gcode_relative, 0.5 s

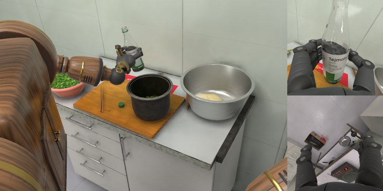R 700 -236 274, 0 0 -100, 0 100 0, 126, tips 0 -75 145, 23 74 147, 0 74 147, -23 74 147. L 448 773 282, 46 89 2, 86 -45 22, 55, tips 0 37 144, 23 -36 146, 0 -36 146, -23 -36 146. Camera 287 -490 915, 12 80 -58, 97 -21 -8

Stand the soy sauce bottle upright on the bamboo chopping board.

T2 G91 G1 X-64.7 Y53.7 Z-78.1 A3.7 B8.9 C7.8 S40.7
